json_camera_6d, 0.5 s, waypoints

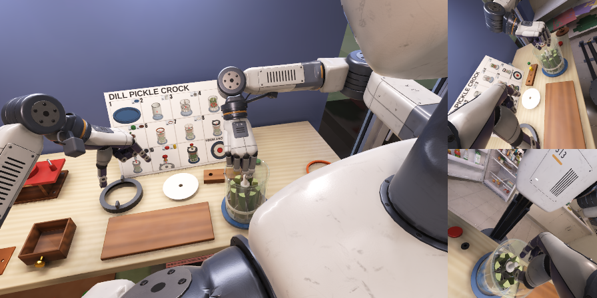R 57 54 638, 3 78 63, 19 61 -77, 14, tips 15 26 124, 15 67 125, 6 44 75, -10 40 66, -22 39 60. L -235 51 587, 2 77 64, -70 46 -54, 71, tips 16 12 123, 15 -105 124, 6 -44 74, -10 -40 66, -21 -39 60. Base. Camera 621, -2 -78 -63
{"right": {"position": [0.057, 0.054, 0.638], "rotation": [0.982, -0.140, 0.129, 0.188, 0.611, -0.769], "gripper": 0.014, "thumb": [0.015, 0.026, 0.124], "index": [0.015, 0.067, 0.125], "middle": [0.006, 0.044, 0.075], "ring": [-0.010, 0.040, 0.066], "little": [-0.022, 0.039, 0.060]}, "left": {"position": [-0.235, 0.051, 0.587], "rotation": [0.711, 0.435, -0.552, -0.703, 0.465, -0.539], "gripper": 0.071, "thumb": [0.016, 0.012, 0.123], "index": [0.015, -0.105, 0.124], "middle": [0.006, -0.044, 0.074], "ring": [-0.010, -0.040, 0.066], "little": [-0.021, -0.039, 0.060]}, "base": [0.000, 0.000, 0.000]}

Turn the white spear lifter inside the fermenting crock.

{"right": {"position": [0.058, 0.074, 0.653], "rotation": [0.982, -0.132, 0.134, 0.187, 0.619, -0.763], "gripper": 0.014, "thumb": [0.015, 0.027, 0.124], "index": [0.015, 0.067, 0.126], "middle": [0.006, 0.044, 0.075], "ring": [-0.010, 0.041, 0.066], "little": [-0.021, 0.039, 0.059]}, "left": {"position": [-0.235, 0.051, 0.587], "rotation": [0.711, 0.435, -0.552, -0.702, 0.465, -0.539], "gripper": 0.071, "thumb": [0.016, 0.012, 0.123], "index": [0.016, -0.106, 0.124], "middle": [0.006, -0.043, 0.074], "ring": [-0.010, -0.040, 0.066], "little": [-0.021, -0.039, 0.060]}, "base": [0.000, 0.000, 0.000]}
